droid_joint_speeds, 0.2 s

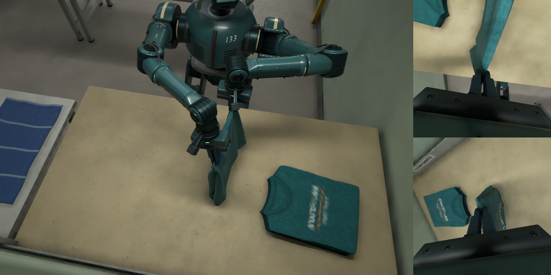R joints 110 -5 -96 47 -72 77 59, 586 96 1098, 25 25 -94, -7 -96 -27, 6. L joints 125 35 -100 110 -59 93 69, 369 118 1097, -3 4 -100, -7 -100 -3, 7. Torso joints 366. Base. Camera 953 138 1934, -47 -9 -88, -21 98 1

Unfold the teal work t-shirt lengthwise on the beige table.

[-0.08, 0.29, -0.09, 0.40, -0.05, -0.04, 0.06, 1.00, -0.16, -0.24, -0.04, 0.03, -0.11, -0.25, 0.21, 1.00, 0.000, 0.000, 0.000, 0.00]
